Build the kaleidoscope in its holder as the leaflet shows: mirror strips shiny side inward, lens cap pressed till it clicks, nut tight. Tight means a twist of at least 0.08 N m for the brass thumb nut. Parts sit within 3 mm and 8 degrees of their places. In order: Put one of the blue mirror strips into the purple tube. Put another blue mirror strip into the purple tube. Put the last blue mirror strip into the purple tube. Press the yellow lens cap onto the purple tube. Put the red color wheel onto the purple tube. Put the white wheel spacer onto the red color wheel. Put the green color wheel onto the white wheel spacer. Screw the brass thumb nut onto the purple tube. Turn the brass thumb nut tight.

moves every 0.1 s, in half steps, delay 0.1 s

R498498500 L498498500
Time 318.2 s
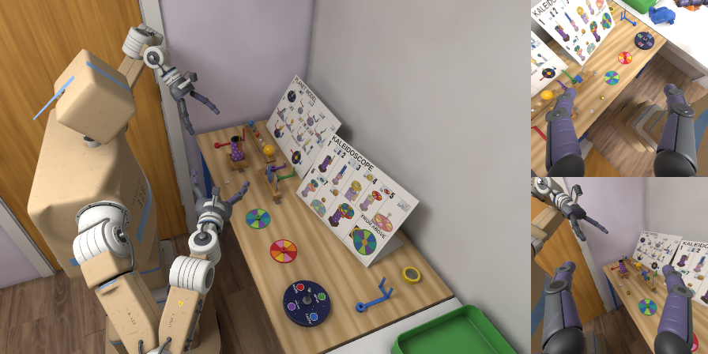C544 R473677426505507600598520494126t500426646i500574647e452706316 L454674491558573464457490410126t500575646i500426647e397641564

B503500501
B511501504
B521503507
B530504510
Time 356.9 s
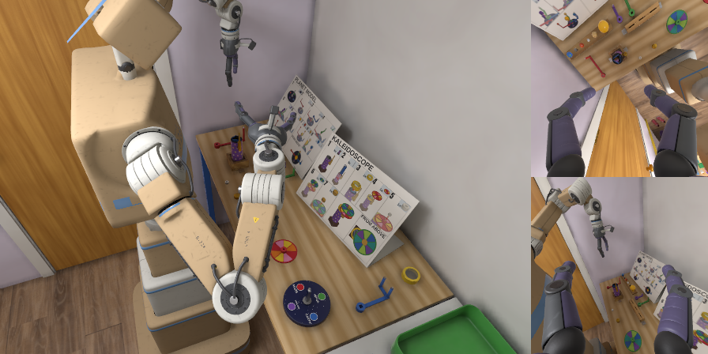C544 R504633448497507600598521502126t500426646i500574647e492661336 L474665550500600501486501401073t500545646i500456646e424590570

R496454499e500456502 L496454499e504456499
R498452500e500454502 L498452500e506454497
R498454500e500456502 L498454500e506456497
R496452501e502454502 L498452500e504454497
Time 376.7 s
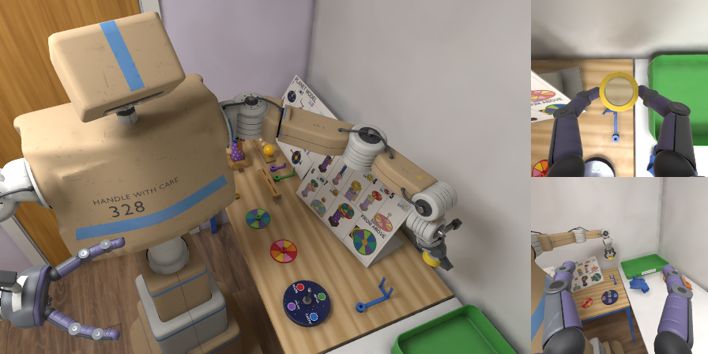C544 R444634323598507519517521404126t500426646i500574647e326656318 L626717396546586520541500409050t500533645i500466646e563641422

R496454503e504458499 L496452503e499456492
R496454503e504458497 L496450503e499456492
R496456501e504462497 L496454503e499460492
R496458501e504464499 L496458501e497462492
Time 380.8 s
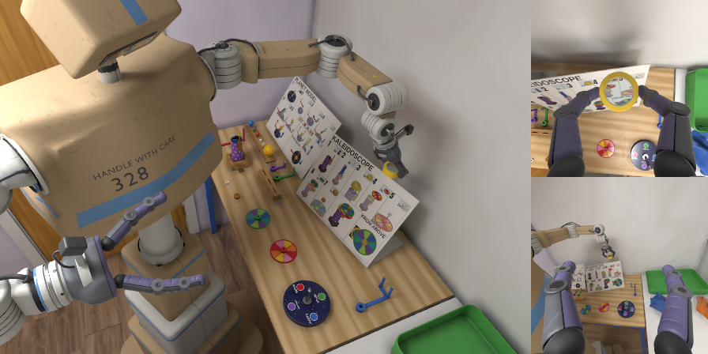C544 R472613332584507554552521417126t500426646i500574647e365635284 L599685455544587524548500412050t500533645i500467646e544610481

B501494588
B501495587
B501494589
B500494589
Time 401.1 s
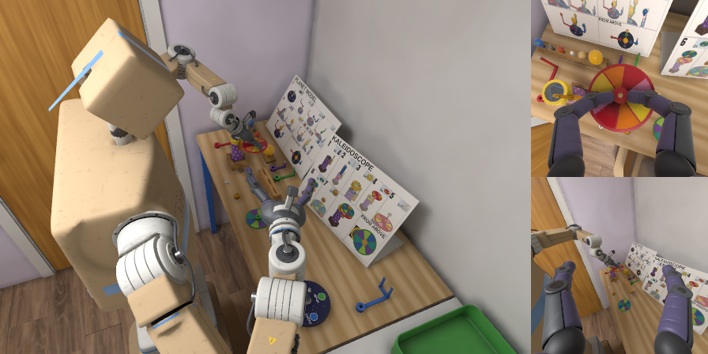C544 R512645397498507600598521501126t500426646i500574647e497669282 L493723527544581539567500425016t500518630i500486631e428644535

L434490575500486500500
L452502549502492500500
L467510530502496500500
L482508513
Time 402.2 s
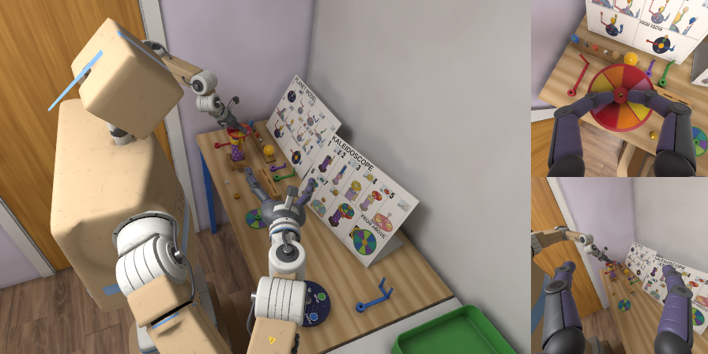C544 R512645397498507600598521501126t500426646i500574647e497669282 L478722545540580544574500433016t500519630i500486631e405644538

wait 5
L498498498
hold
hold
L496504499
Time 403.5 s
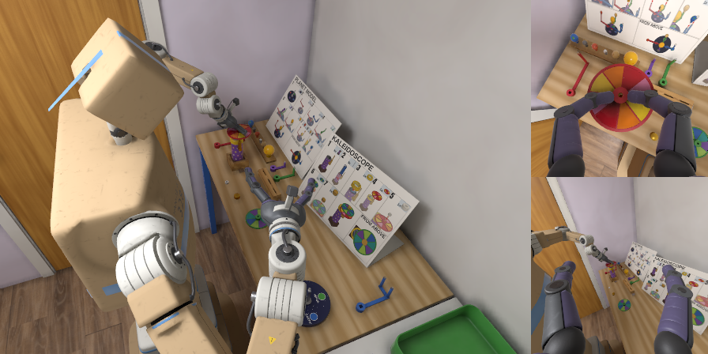C544 R512645397498507600598521501126t500426646i500574647e497669282 L478724545540580545574500433016t500519630i500486631e406645538

L498504498
L498504498
L498502498
L498500498
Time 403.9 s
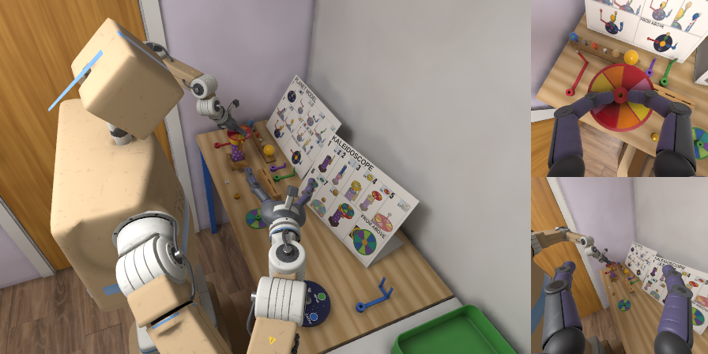C544 R512645397498507600598521501126t500426646i500574647e497669282 L478726545540580545574500433016t500519630i500486631e406645538

hold
L498498498
hold
L498500498
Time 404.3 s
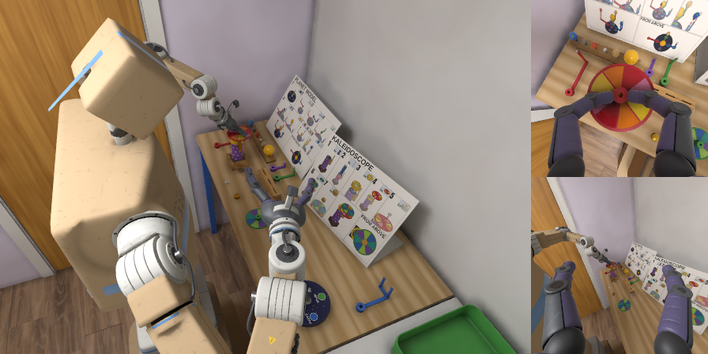C544 R512645397498507600598521501126t500426646i500574647e497669282 L478726545540580545574500433016t500519630i500486631e406645538

L498512498
L498524498
L500532498
L498534498
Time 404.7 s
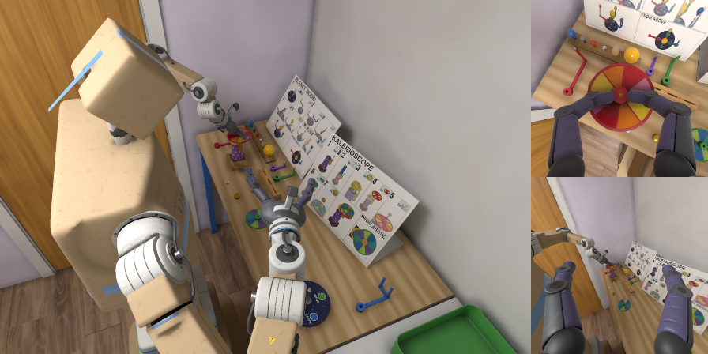C544 R512645397498507600598521501126t500426646i500574647e497669282 L478731545540580545574501433016t500519630i500486631e407647538

L498530498i500506496
L498522498i500507496
L498512498t500497499i500506497
hold
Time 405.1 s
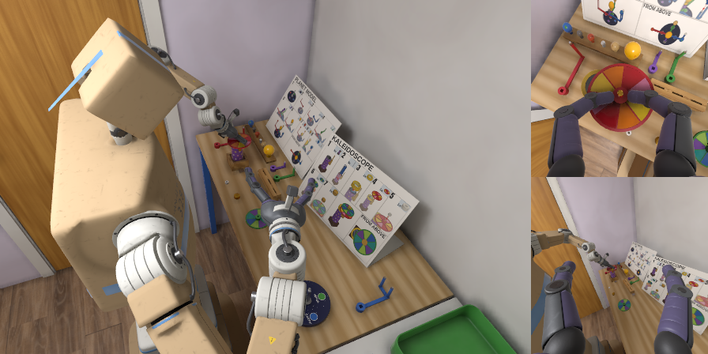C544 R512645397498507600598521501126t500426646i500574647e497668282 L478736545540580545574501433016t500519630i500486631e407649538

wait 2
Lt500498499i500503498
Lt500500499i500501500
Lt500502500i500498500
Lt500504500i500496500
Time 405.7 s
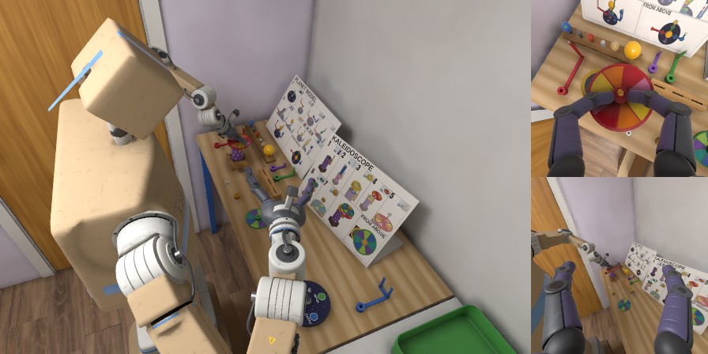C544 R512645397498507600598521501126t500426646i500574647e497669282 L478736545540580545574500433017t500519630i500485631e407649538

Lt500506501i500492500
Lt500504500
Lt500501500
Lt500499499
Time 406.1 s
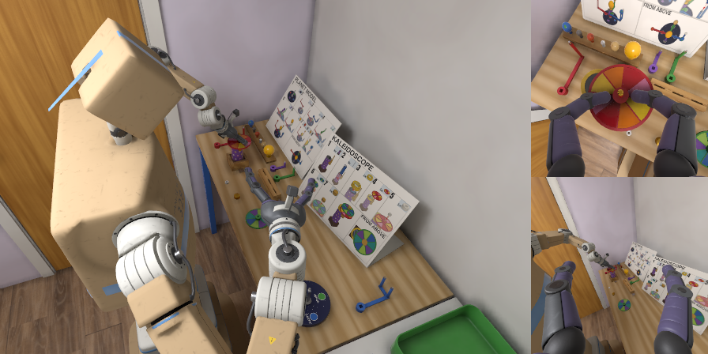C544 R512645397498507600598521501126t500426646i500574647e497669282 L478736545540580545574500433029t500525631i500479631e407649538

hold
Lt500499500i500500499
L500496498
L500492498
L500486498
L498480498
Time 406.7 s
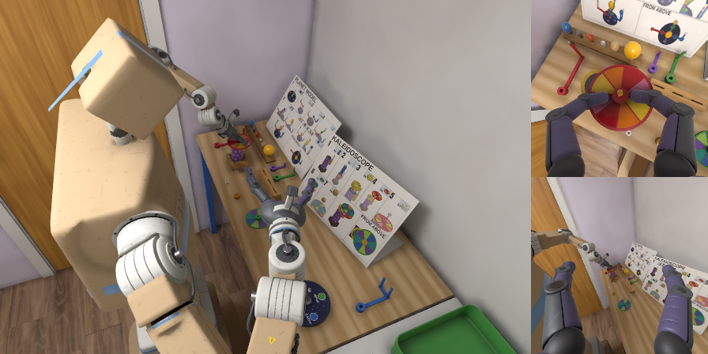C544 R512645397498507600598521501126t500426646i500574647e497669282 L478736545540580545574500433029t500523630i500477630e407649538

L497468494498498500500
L494452489496494503500e516478499
L488446478495486505500e537472501
L481450465491476508500
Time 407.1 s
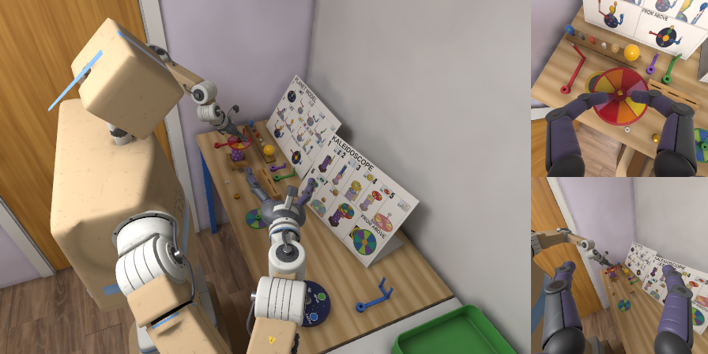C544 R512645397498507600598521501126t500426646i500574647e497669282 L478730544539581544575500434029t500523630i500477630e407647538

L475468454488468510500e582474493
L471496450488464510500e593474485
L469532451484456511500e594482481
L468566449476442513500e591504475
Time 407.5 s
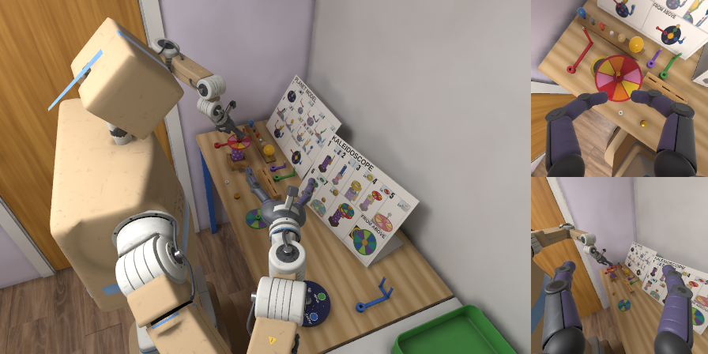C544 R513645397498507600598521500126t500426646i500574647e497668282 L473724535527586544586499449029t500523630i500477630e420641537

L471590454470432512500e569528477
L477606462467428508500
L481612473466428502500
L484616480465432496500
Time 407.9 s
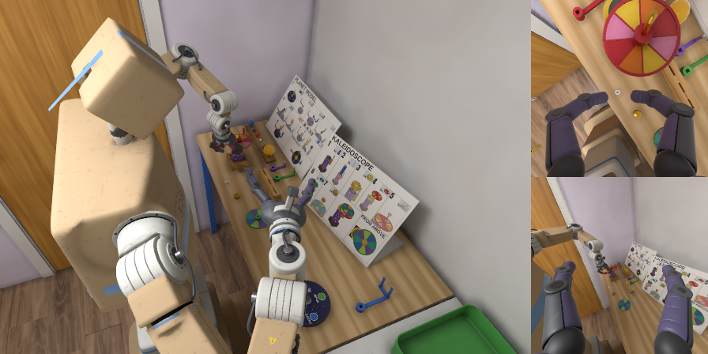C544 R513645397498507600598521500126t500426646i500574647e497668282 L467742526503594533600500492029t500523630i500477630e433646533

L490608490470440493500
L493596495476452492500
L495576497484468493500
L496556499493484493500
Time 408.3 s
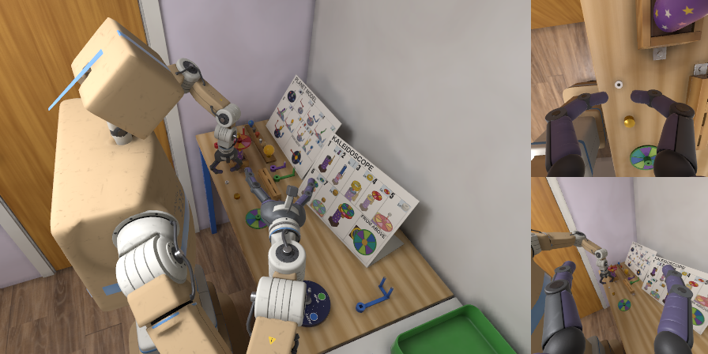C544 R512645397498507600598521500126t500426646i500574647e497668281 L465765523495599512594501534029t500523630i500477630e433658531

L498534498497494496500
hold
L500500500
hold
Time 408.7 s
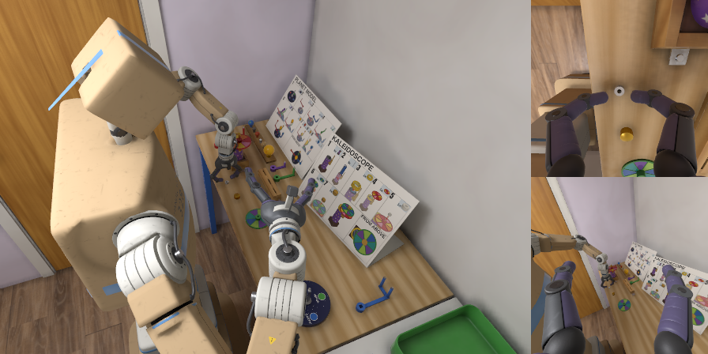C544 R512645397498507600598521500126t500426646i500574647e497668282 L464773523496600508591501541029t500523630i500477630e432663529

hold
hold
hold
L498498500
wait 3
L498508498
L495518497
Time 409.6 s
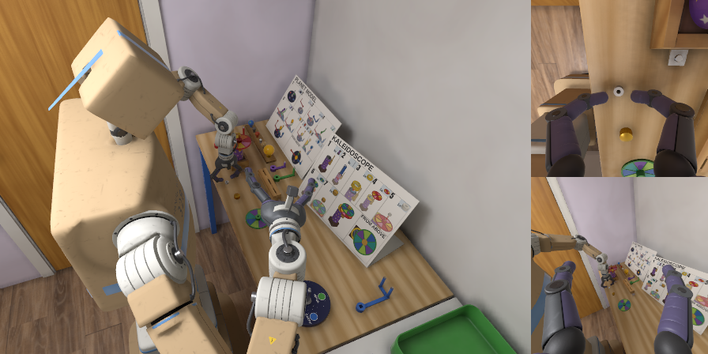C544 R512645397498507600598521501126t500426646i500574647e497668282 L465774523496600508591500541029t500523630i500477630e432663529

L495522497
L498518498
L498512498
L498506500
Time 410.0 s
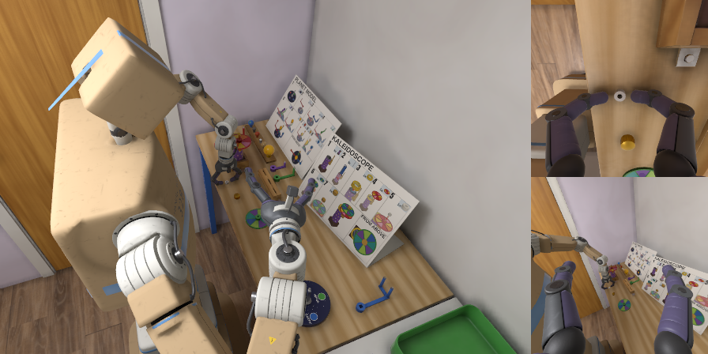C544 R512645397498507600598521501126t500426646i500574647e497668282 L464778523496600508591500541029t500523630i500477630e433666528

hold
hold
Lt500496501i500504501
hold
L498500498t500496500
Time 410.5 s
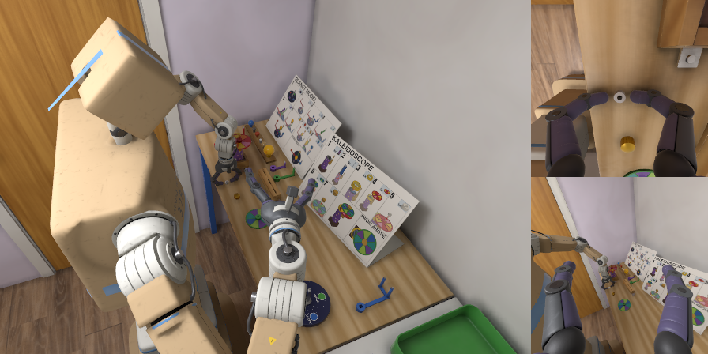C544 R512645397498507600598521501126t500426646i500574647e497668282 L464778523496600508591500541026t500521630i500479630e433666528

Lt500497500i500505500
Li500505500
Lt500498500
Lt500498501i500504501
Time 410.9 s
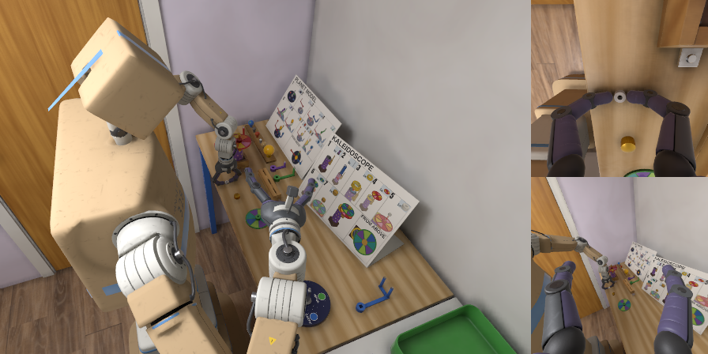C544 R512645397498507600598521501126t500426646i500574647e497668282 L464778522496600508591500541017t500517630i500484630e433666528

Lt500497501i500504501
Lt500497501i500504501
Lt500501500i500501500
Lt500500499i500503498
Lt500499498i500504497
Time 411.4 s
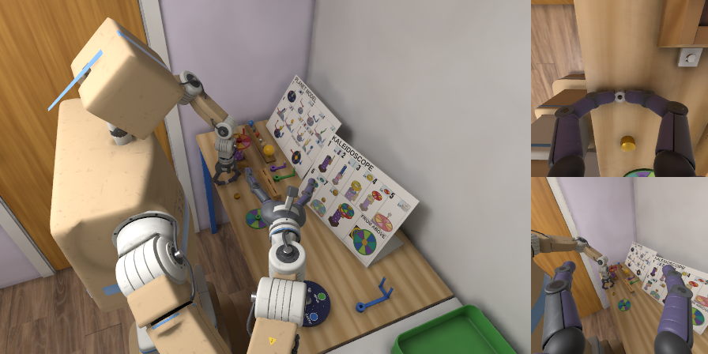C544 R512645397498507600598521501126t500426646i500574647e497668282 L464778522496600508591500541012t500515630i500487631e433666528

Lt500497499i500505498
L498494500
L498486500
L500480500
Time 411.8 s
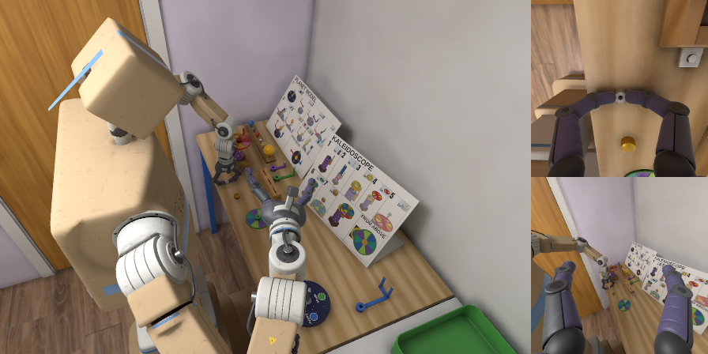C544 R513645397498507600598521501126t500426646i500574647e497668282 L464778522496600508591500541011t500515629i500488630e433666528

L500478500
L498478498
L498476498
L498476500
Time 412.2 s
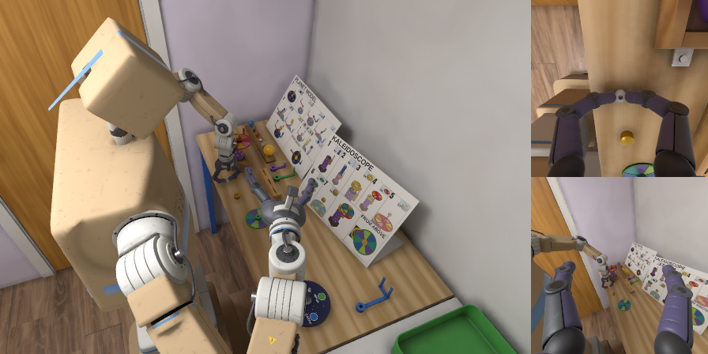C544 R512645397498507600598521501126t500426646i500574647e497668282 L464775523496600508591500541011t500515630i500488630e432664529

L498478500
L498484498
L500488498
hold
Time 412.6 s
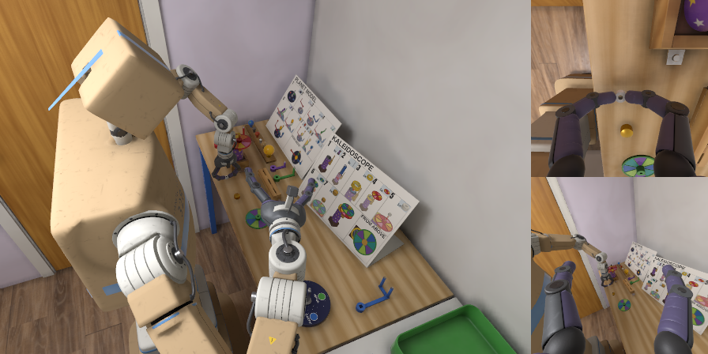C544 R512645397498507600598521501126t500426646i500574647e497668282 L464771523496600508591500541011t500515630i500488630e431662530

hold
hold
L498482498500502500500
L500464498500504500500e497476509
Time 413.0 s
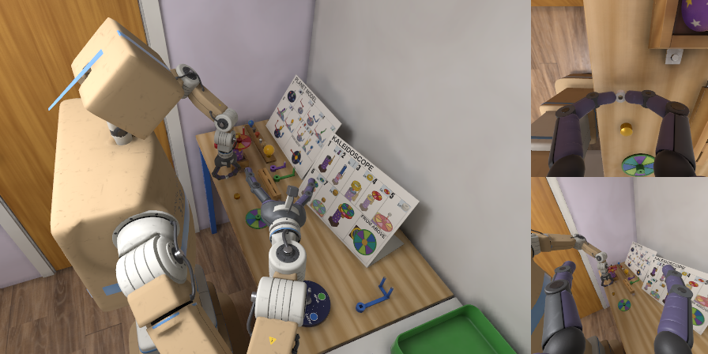C544 R512645397498507600598521501126t500426646i500574647e497668282 L464770523496600508591500541011t500515630i500488630e431661530

L504442499500510500500e496460513
L508426499500520500500
L516412501500530500500
L527402501500538500500
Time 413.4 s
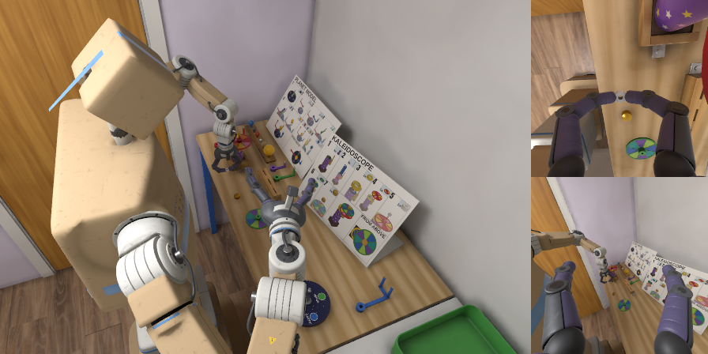C544 R512645397498507600598521501126t500426646i500574647e497668282 L466758522498600509595500532011t500515630i500488630e430655533

L534400506500542502500
L539400511500544502500
L542404519500546502500
L541408527500546502500e514442498
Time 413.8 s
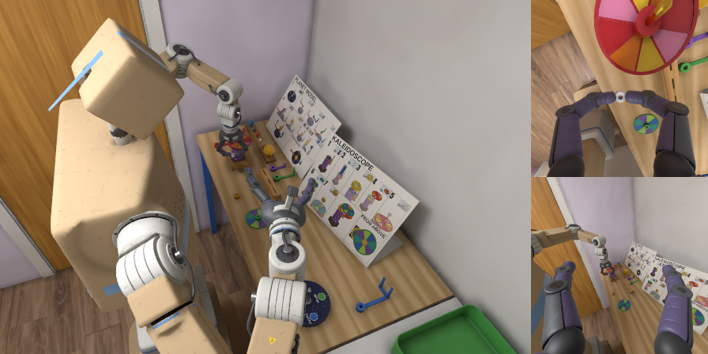C544 R513645397498507600598521501126t500426646i500574647e497669282 L473738524500600509600499502011t500515630i500488630e429644534

L535418538498542500500e511442494
L527430548500536500500e505450495
L512450553500528502500e501462496
L500468555500522500500e494474499
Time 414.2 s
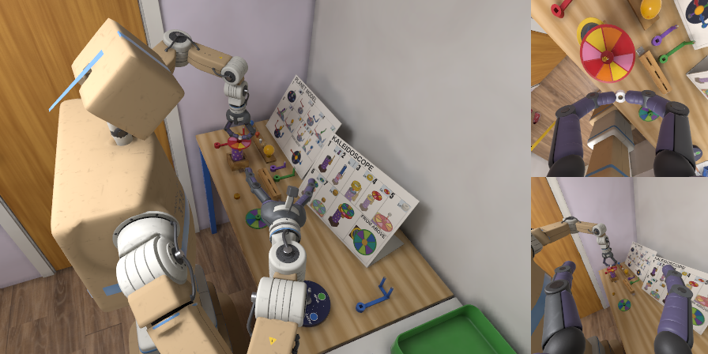C544 R512645397498507600598521501126t500426646i500574647e497669282 L480722533503600508597500474011t500515630i500488630e430634534

L489488553500518500500
L482504546502514500500
L483514530502508500500
L487518517
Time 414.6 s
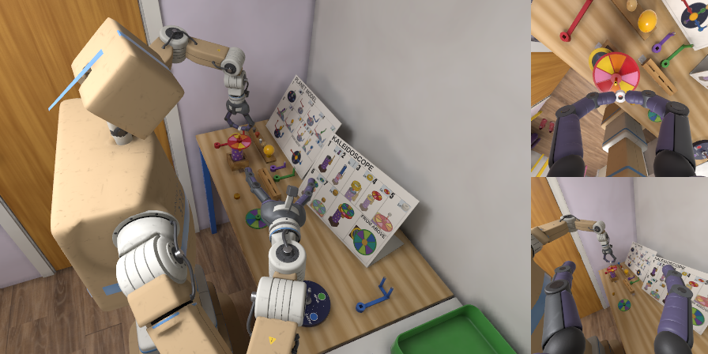C544 R512645397498507600598521501126t500426646i500574647e497668281 L478721543503600508593500462011t500515630i500488630e427631535

hold
L496502501
hold
hold
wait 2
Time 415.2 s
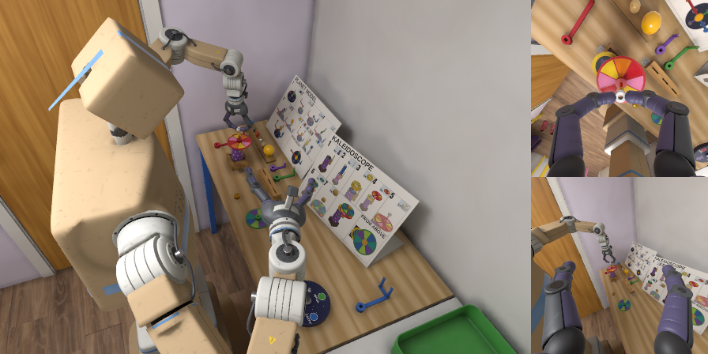C544 R512645397498507600598521501126t500426646i500574647e497668282 L477723544504600508593500462011t500515630i500488630e426632535

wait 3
L499506496
L501512494
L501514496
L500510498
L498506498
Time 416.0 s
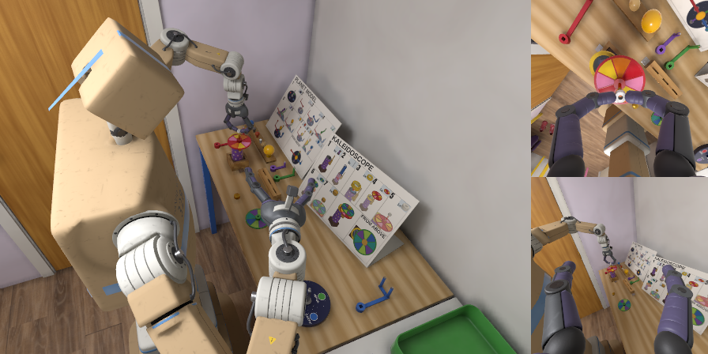C544 R512645397498507600598521501126t500426646i500574647e497668282 L478726544503600508593500462011t500515630i500488630e427633535

L498502498
L498504498
L498504498
hold
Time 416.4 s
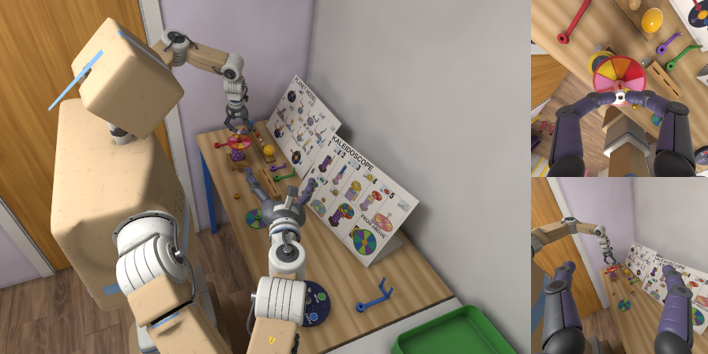C544 R512645397498507600598521501126t500426646i500574647e497668282 L478728544504600508593500462011t500515630i500488630e427634535

hold
hold
L498512498
L498528498
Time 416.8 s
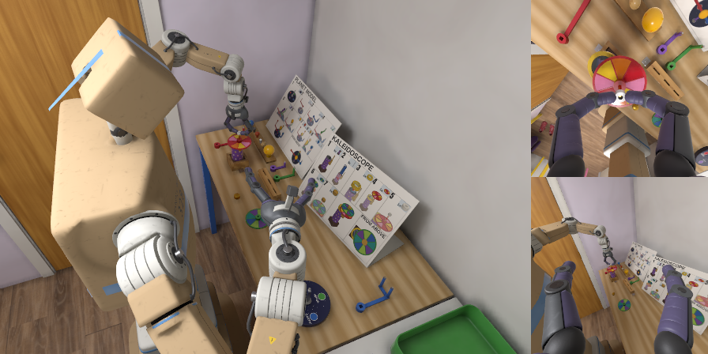C544 R512645397498507600598521501126t500426646i500574647e497668282 L478728544504600508593500462011t500515630i500488630e427634535

L498532498
L498526498
L498514498
L498504498
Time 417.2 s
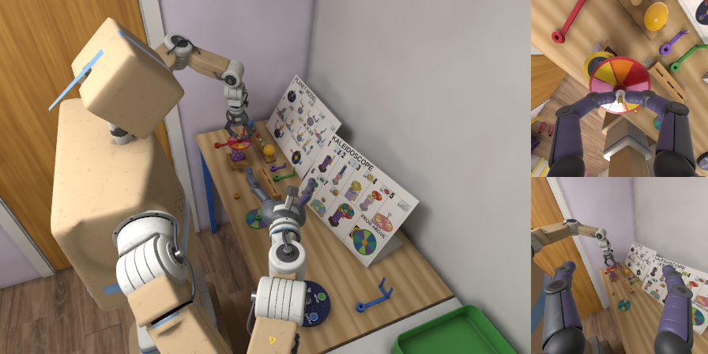C544 R512645397498507600598521500126t500426646i500574647e497668282 L478734544503600508593500462011t500515630i500488630e429637535

hold
hold
hold
Li500503499
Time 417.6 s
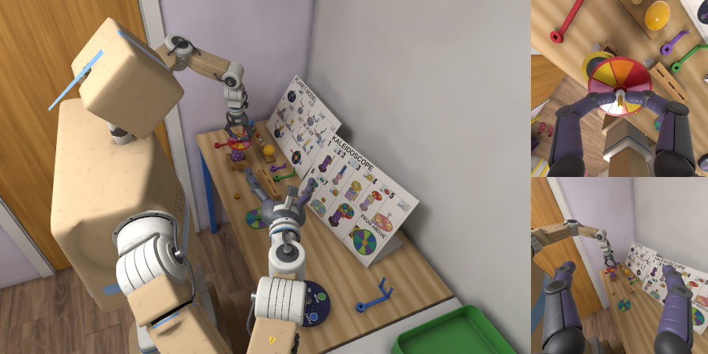C544 R512645397498507600598521501126t500426646i500574647e497668282 L478735544503600508593500462011t500515630i500488630e429637535

Lt500499500i500501500
Lt500501500i500499500
Lt500504500i500497500
Lt500506500i500495499
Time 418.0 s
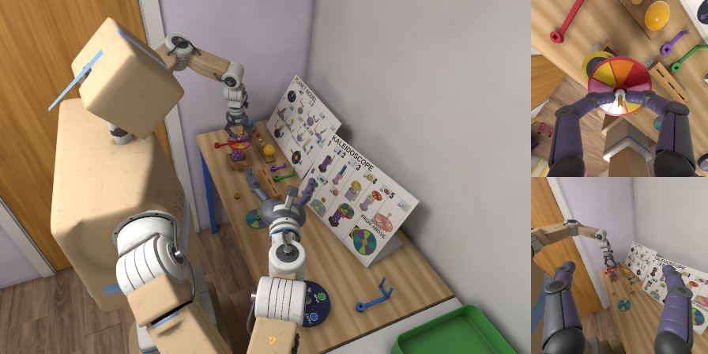C544 R512645397498507600598521501126t500426646i500574647e497668282 L478735544504600508593500462013t500516630i500487631e429637535

Lt500512501i500486500
Lt500508501i500489500
L498496498
Lt500501499
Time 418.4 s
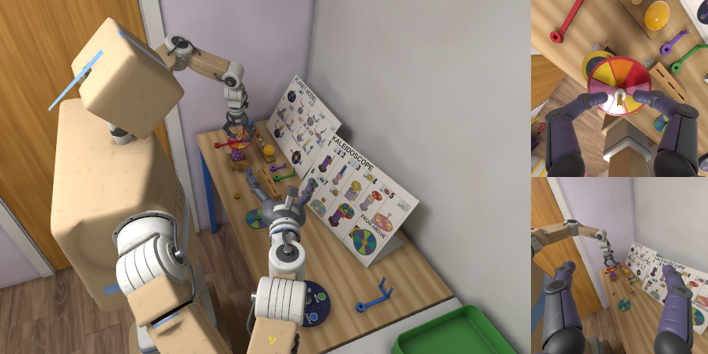C544 R512645397498507600598521501126t500426646i500574647e497668282 L478735544504600508593500462034t500527631i500476630e429637535

Lt500500499
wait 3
L498494498
L498490498
L498482498
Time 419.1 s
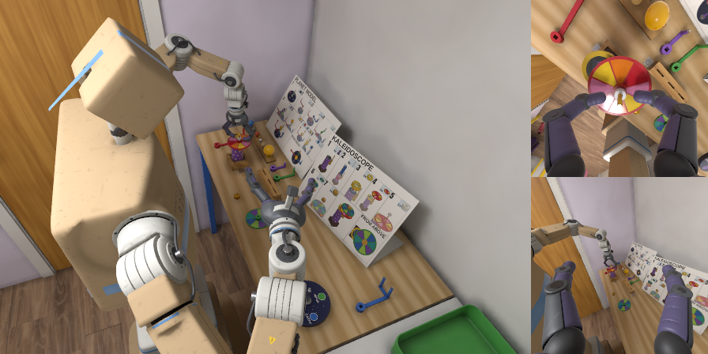C544 R512645397498507600598521501126t500426646i500574647e497668282 L478734544504600508593500462036t500527630i500474630e429637535

L499478496500502500500
L503476481
L509480462504506499500
L522494429509516496500
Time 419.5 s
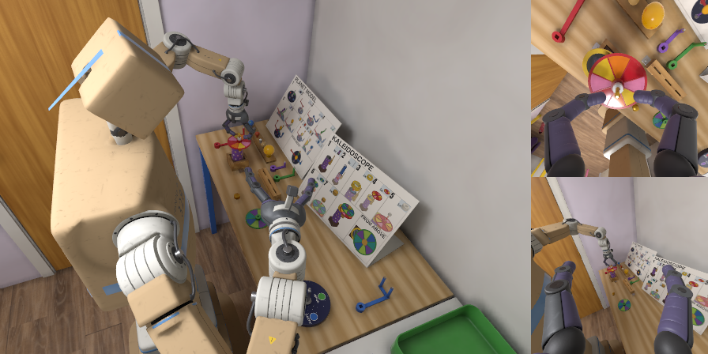C544 R512645397498507600598521501126t500426646i500574647e497668282 L478730542504600508592500461036t500527630i500474630e428636535

L531512401513528494500
L534532384517538491500
L534544382520542486500e574522470
L533554378521548482500
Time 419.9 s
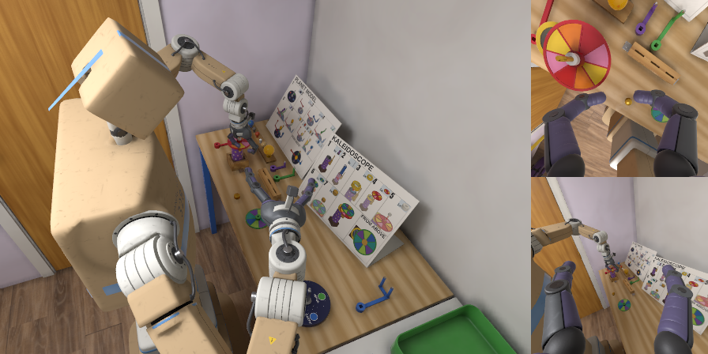C544 R512645397498507600598521501126t500426646i500574647e497668282 L485735522512598517582500443036t500527630i500474630e435637532

L532560383519550480500
L532568384518550478500
L531572391516550477500
L528578395514548475500e533592455
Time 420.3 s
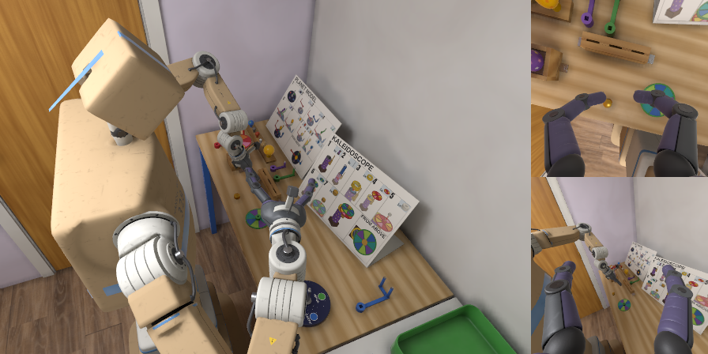C544 R513645397498507600598521501126t500426646i500574647e497668282 L492748498532592523558500418036t500527630i500474630e451646523

L525580404510544476500e509596462
L522578421509536480500e498586468
L517574436507530482500e492576469
L511556459502518487500e490556477
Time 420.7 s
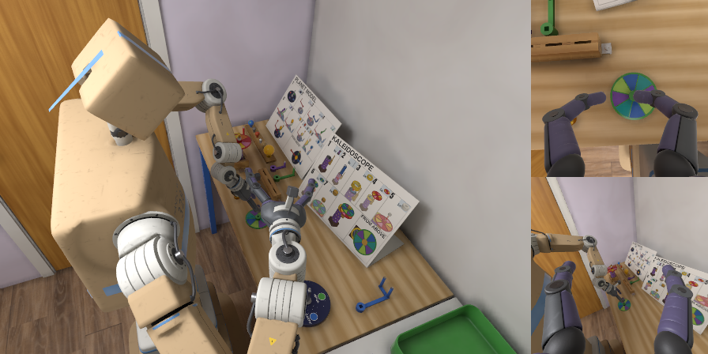C544 R512645396498507600598521501126t500426646i500574647e497668281 L498764479550585518532501405036t500527630i500474630e456665513

L506540479e489540486
L503520493499504496500e493520493
L500506502
hold
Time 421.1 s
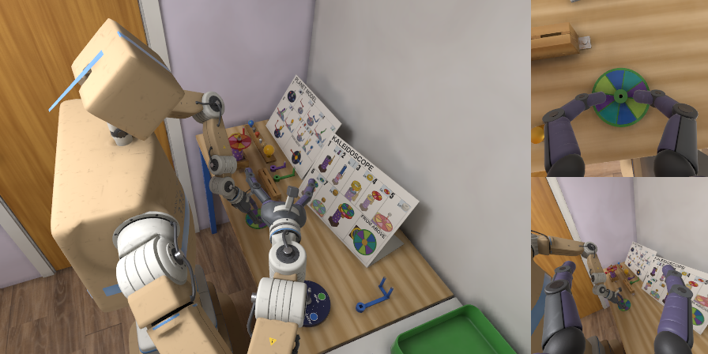C544 R513645396498507600598521501126t500426646i500574647e497668282 L500771474554583515527500404036t500527630i500474630e454674509

hold
hold
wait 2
L498500502
hold
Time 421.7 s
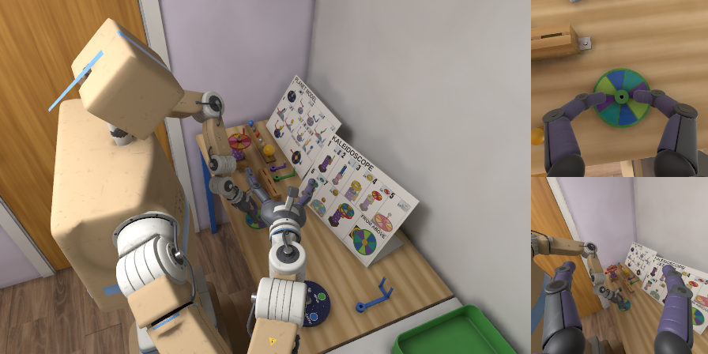C544 R513645396498507600598521501126t500426646i500574647e497668282 L500772475555582515527500404036t500527630i500474630e454674510

hold
hold
L496506499
L496516499
L498518498
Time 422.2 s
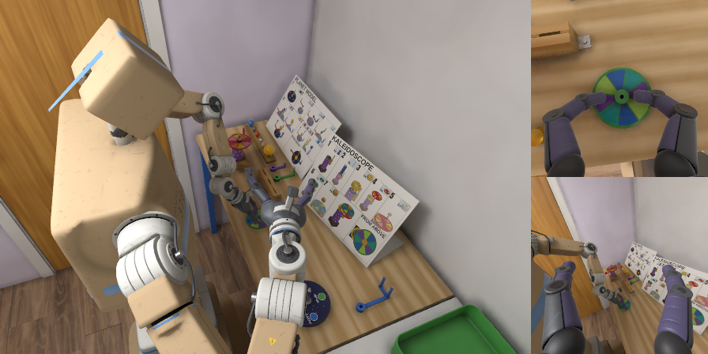C544 R513645396498507600598521501126t500426646i500574647e497668282 L500773475555582515527500404036t500527630i500474630e454674509

L498516498
L498510498
L496506501
hold
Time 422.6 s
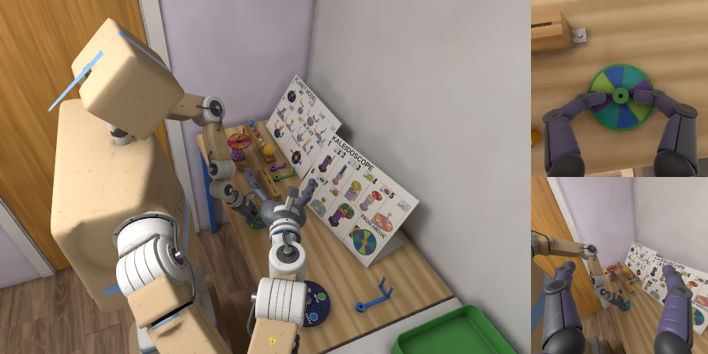C544 R513645396498507600598521501126t500426646i500574647e497668282 L500776474555582515527500404036t500527630i500474630e454676507

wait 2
Lt500495500i500505500
hold
Lt500495500
Li500505500
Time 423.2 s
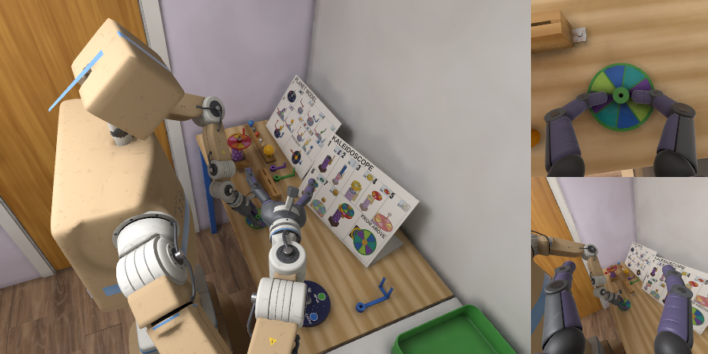C544 R513645396498507600598521501126t500426646i500574647e497668282 L500776474555582515526500404030t500523630i500477630e454676507

Lt500498500i500505500
Lt500503500
Li500505500
L498498500i500505500
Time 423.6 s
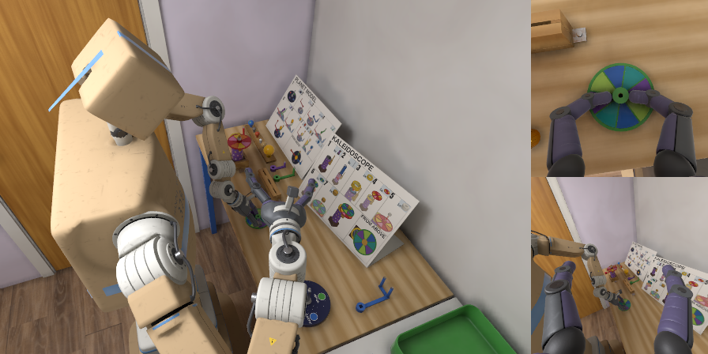C544 R513645396498507600598521501126t500426646i500574647e497668282 L500776474555582515527500404022t500521630i500482630e454676507

hold
Li500505500
Li500505500
Li500505500
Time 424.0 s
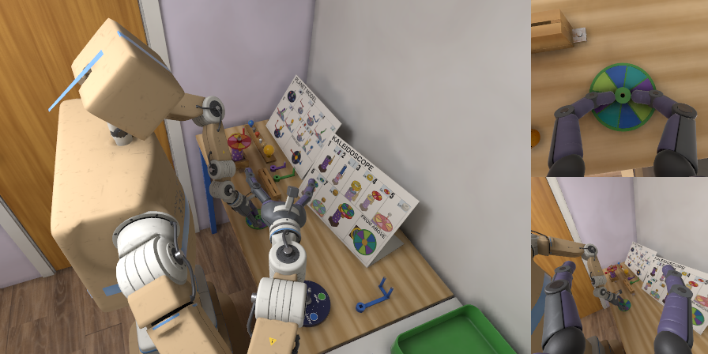C544 R513645396498507600598521501126t500426646i500574647e497668282 L500776474555582515527500404021t500524630i500487630e454676507

Lt500497500i500501500
Lt500494499i500503498
Lt500491497i500506495
Lt500491497i500510494
